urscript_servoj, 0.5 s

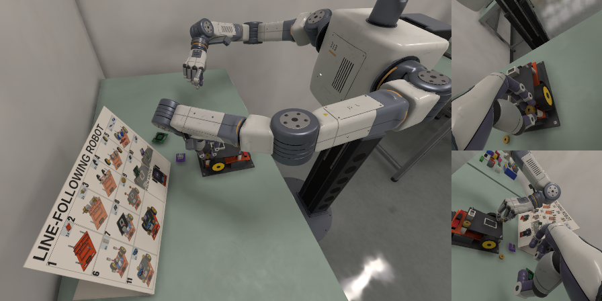R joints 49 59 -42 103 107 -59 -41, 538 -200 188, 12 31 -94, 35 87 34, 27, tips 17 18 106, 16 76 107, 6 44 74, -10 40 66, -22 39 59. L joints 83 8 -95 48 120 -102 -124, 555 49 86, 0 -1 -100, 97 26 -1, 10, tips 15 -32 124, 24 -57 125, 6 -58 125, -10 -43 56, -22 -42 50. Torso joints 721. Base. Camera 646 549 657, -20 -65 -73, -97 25 4
servoj([0.8513, 1.0329, -0.7283, 1.7935, 1.8742, -1.0277, -0.7174]) # right
rq_move(183) # right
set_thumb([0.017, 0.018, 0.106]) # right
set_index([0.016, 0.076, 0.107]) # right
set_middle([0.006, 0.044, 0.074]) # right
set_ring([-0.010, 0.040, 0.066]) # right
set_little([-0.022, 0.039, 0.059]) # right
servoj([1.4569, 0.1371, -1.6661, 0.8373, 2.0991, -1.7837, -2.1584]) # left
rq_move(228) # left
set_thumb([0.015, -0.032, 0.124]) # left
set_index([0.024, -0.057, 0.125]) # left
set_middle([0.006, -0.058, 0.125]) # left
set_ring([-0.010, -0.043, 0.056]) # left
set_little([-0.022, -0.042, 0.050]) # left
set_torso([0.721])
set_base([0.000, 0.000, 0.0000])

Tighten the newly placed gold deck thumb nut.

set_ring([-0.010, 0.040, 0.065]) # right
set_little([-0.021, 0.039, 0.059]) # right
servoj([1.4584, 0.1357, -1.6676, 0.8362, 2.0949, -1.7849, -2.1555]) # left
rq_move(195) # left
set_thumb([0.015, -0.025, 0.124]) # left
set_index([0.024, -0.065, 0.126]) # left
set_middle([0.006, -0.065, 0.126]) # left
set_ring([-0.010, -0.043, 0.057]) # left
set_base([0.000, 0.000, 0.0002])
